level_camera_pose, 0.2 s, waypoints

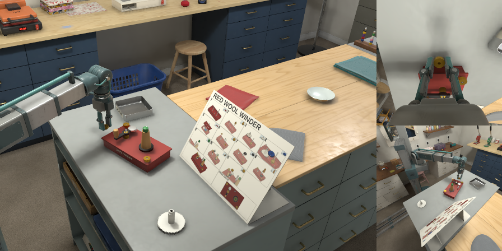R -315 926 1362, 0 100 -1, 61 0 79, 24. Base. Camera 986, 2 56 83, 100 -4 0
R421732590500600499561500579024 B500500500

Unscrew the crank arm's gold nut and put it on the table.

R418739592500600500571500571015
